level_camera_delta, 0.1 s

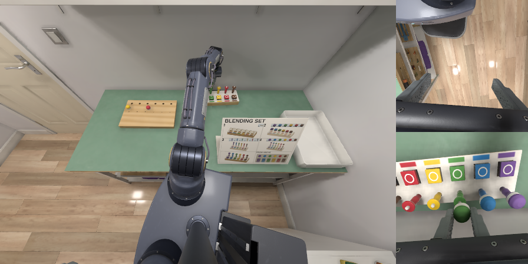R 94 643 779, 0 99 14, -100 0 -5, 29. L -351 479 -191, 0 100 0, -26 0 -97, 110. Base. Head -75 60. Camera 1588, 0 87 50, 100 0 0

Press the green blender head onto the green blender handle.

R505508502501500500489 L500500500 B500500500
